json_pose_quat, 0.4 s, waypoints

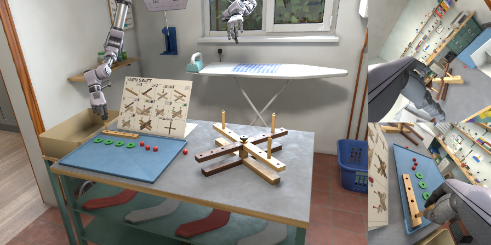R 487 -405 106, 1 -1 -100, 96 26 0, 5, tips 15 36 124, 21 55 125, 5 57 125, -11 40 60, -27 38 55. L 419 318 436, 42 2 -91, -80 47 -36, 96, tips 15 12 123, 26 -105 124, 5 -106 125, -16 -106 122, -40 -102 103. Base. Camera 1976 -105 691, -91 7 -41, 11 99 -7
{"right": {"position": [0.487, -0.405, 0.106], "rotation": [0.004, 0.607, 0.795, 0.000], "gripper": 0.005, "thumb": [0.015, 0.036, 0.124], "index": [0.021, 0.055, 0.125], "middle": [0.005, 0.057, 0.125], "ring": [-0.011, 0.040, 0.060], "little": [-0.027, 0.038, 0.055]}, "left": {"position": [0.419, 0.318, 0.436], "rotation": [0.191, -0.503, 0.837, -0.102], "gripper": 0.096, "thumb": [0.015, 0.012, 0.123], "index": [0.026, -0.105, 0.124], "middle": [0.005, -0.106, 0.125], "ring": [-0.016, -0.106, 0.122], "little": [-0.040, -0.102, 0.103]}, "base": [0.000, 0.000, 0.000]}

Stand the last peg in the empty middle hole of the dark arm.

{"right": {"position": [0.489, -0.406, 0.191], "rotation": [0.002, 0.583, 0.813, 0.002], "gripper": 0.000, "thumb": [0.016, 0.045, 0.121], "index": [0.021, 0.052, 0.123], "middle": [0.005, 0.052, 0.122], "ring": [-0.011, 0.041, 0.057], "little": [-0.027, 0.039, 0.052]}, "left": {"position": [0.418, 0.318, 0.436]}}
